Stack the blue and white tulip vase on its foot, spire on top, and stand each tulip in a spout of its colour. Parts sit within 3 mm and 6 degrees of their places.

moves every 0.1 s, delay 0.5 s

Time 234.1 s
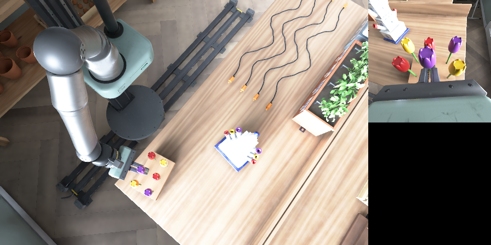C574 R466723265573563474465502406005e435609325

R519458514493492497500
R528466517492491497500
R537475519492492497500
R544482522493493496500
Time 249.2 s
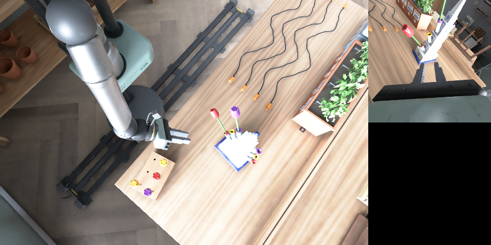C574 R499712290588546489513452413024e442604336

R456500478510513501500
R458502479510513501500
R460506480510513502500e495503493
R462510481510513502500
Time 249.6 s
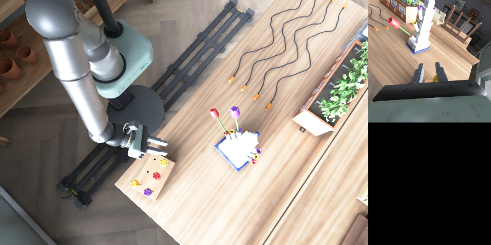C574 R479710280584550479497466406030e434602338

R465512480510514501500
R470517480510515501500
R476520482510514501500
R485521483509512501500
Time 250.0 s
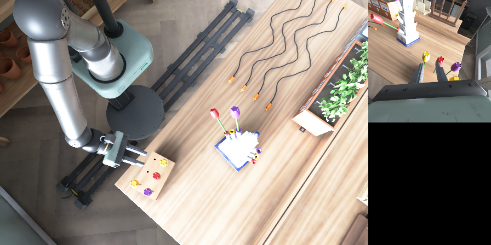C574 R460712272578555471478480404030e429602335

R493521485508510501500
R501517490505507501500
R504511494502504501500
R503505497501501500500
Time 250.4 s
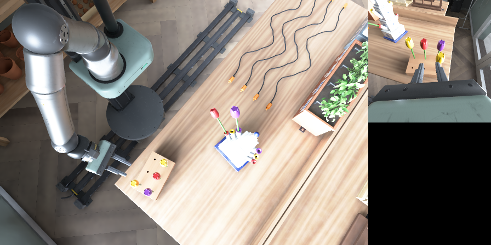C574 R449718264571560464460493409030e428606328

hold
R500500500
hold
R501500500
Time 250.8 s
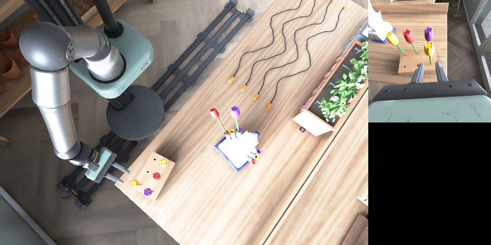C574 R448726259566564462450500413030e430610323

R503503498
R507507496499500500500
R512512493
R517515490499500499500
R517516490
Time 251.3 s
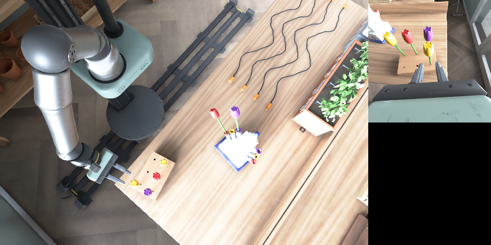C574 R448726259567564462450501413030e431610322

R514514492499500500500
R511510494
R508507495
R506505497
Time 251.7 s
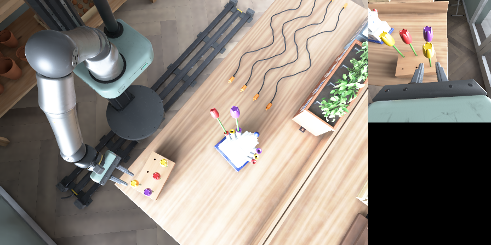C574 R453731256567563461450500413030e433614318

R504504499
hold
R500500499
R500500500500500500470
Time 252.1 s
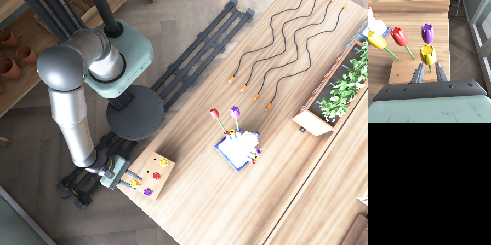C574 R458735253567563461450499413030e436618314

R500500500
hold
hold
R500499500
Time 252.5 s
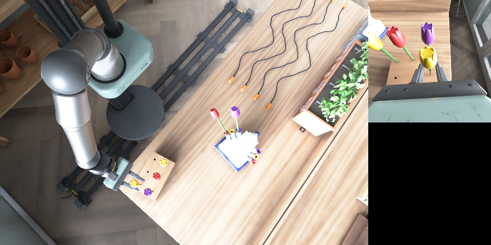C574 R459737252567563461450499413030e437619313

R500495500
R500489500
R500481500
R500475501
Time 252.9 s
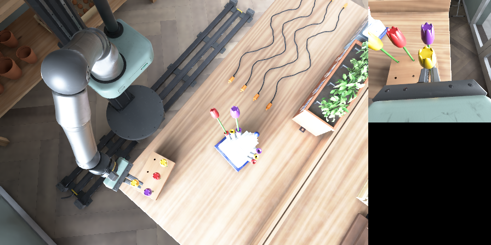C574 R459737252567563461450499413005e437619313

R500475502
R500477503
R501475509499498500500
R503471516497495499500
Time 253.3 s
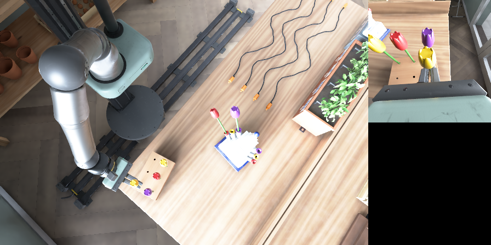C574 R459730252567563461450499413005e436616317

R506466523496493499500
R509462528496491499500
R514462532495490499500
R519465532494489499500
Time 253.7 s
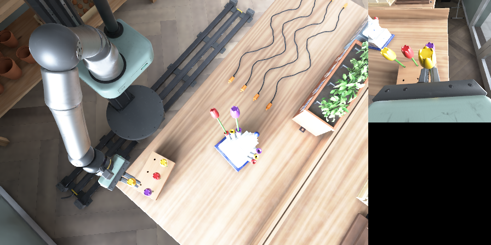C574 R460719255568563462452498412005e434608326

R524469531493488499500
R528473531493487498500
R532479530493487498500
R536483528492487498500
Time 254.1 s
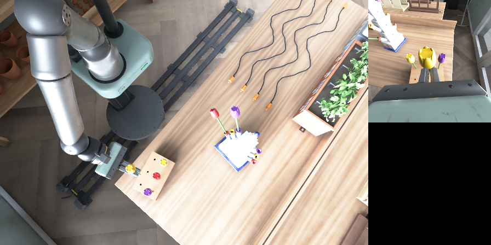C574 R465702268574559466464491407005e429599343

R539488527492487498500
R541492526493487497500
R543496525493488497500
R544498524493488498500
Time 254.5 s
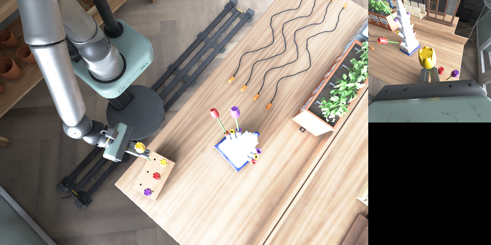C574 R478691281580554475483481403005e425594357

R545500523493488498500
R545502521493489498500
R545503521493490498500
R545504521493490498500
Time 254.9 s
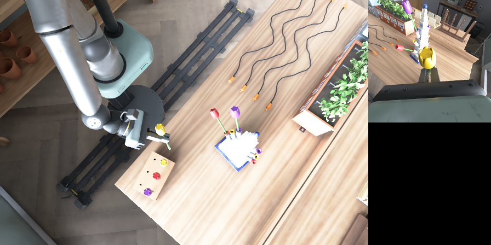C574 R497688293586549485501470405005e427594361

R546504521494490498500
R545505520494490498500
R540504517495492498500
R532504514496494498500
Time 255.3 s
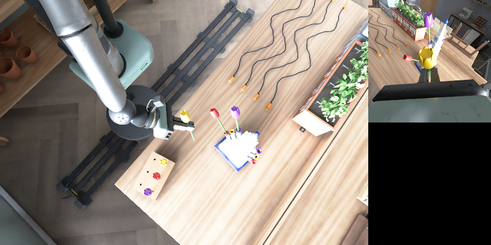C574 R515689301589546494514461409005e433595358

R522503510497496499500
R513502505498498500500
R505501502
hold
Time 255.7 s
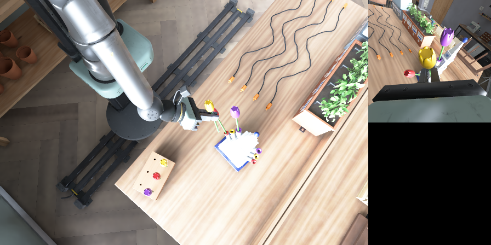C574 R537691311590543504527452416005e442598353

R500500500
hold
hold
R501504498
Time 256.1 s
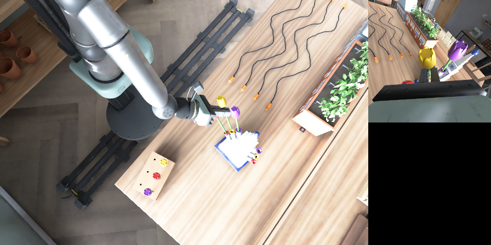C574 R542692313590543506529450419005e446599352

R503508496500500499500
R504510495
R504511495
R504512494499500500500
R505513493e514508492
R506513493
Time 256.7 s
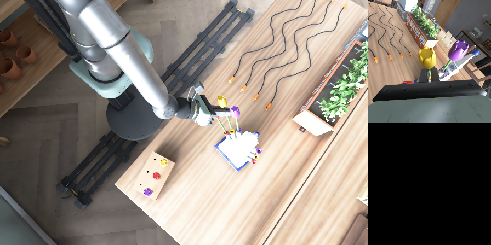C574 R542693312590542506529450419005e447600350

R506514494
R505512494
R504509496
R502505498
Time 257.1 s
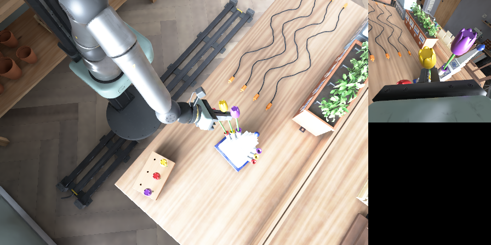C574 R544699309591542506529449419005e452603346

hold
hold
R500500500500500500519
hold
